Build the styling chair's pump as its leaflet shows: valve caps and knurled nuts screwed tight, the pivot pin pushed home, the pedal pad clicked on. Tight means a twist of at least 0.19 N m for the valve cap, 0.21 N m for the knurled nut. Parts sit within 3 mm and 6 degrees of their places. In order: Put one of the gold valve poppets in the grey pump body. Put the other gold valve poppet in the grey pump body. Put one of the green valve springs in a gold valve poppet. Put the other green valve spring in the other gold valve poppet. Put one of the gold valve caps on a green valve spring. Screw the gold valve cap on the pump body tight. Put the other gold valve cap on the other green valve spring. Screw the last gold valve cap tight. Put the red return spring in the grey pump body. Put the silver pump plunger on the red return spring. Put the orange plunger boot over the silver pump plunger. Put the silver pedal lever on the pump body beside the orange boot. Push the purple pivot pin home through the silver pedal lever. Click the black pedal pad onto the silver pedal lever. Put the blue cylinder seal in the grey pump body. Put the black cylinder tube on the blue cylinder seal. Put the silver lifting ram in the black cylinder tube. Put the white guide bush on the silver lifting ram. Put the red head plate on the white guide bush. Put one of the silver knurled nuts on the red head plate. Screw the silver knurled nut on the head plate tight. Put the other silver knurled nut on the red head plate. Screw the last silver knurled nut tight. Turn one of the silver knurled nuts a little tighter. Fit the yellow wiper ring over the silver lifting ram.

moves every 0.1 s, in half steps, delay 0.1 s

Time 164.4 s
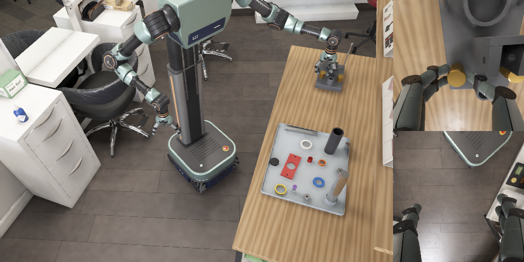C550 R442827525500600500600500497126t500425646i512574647m488574647e386732569 L672803607500600501593501463027t500522646i512478647m488477647e602734643

L499496502500458500500t500499499i500502499m500502499
Lt500494498i500505498m500506498
Lt500490496i500508497m500510497
Lt500492497i500507498m500509497
L498496499501532498500t500492497i500507498m500509497
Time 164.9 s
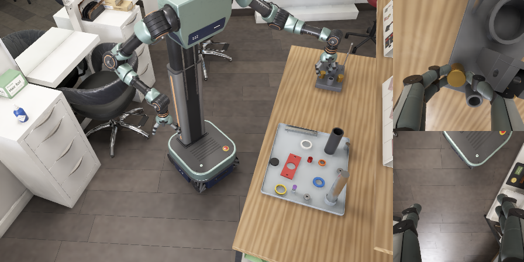C550 R442827525500600500600500497126t500425646i512574647m488574647e386732569 L672803607499600501600501491023t500519645i512480646m488478647e602733643

L498496499500578500500t500492497
L498496499500610500500
L497496498500618500500t500491497i500508498
L497496498500620500500t500490496i500509497m500510497
L496496500500616500500t500489496i500510497m500511497
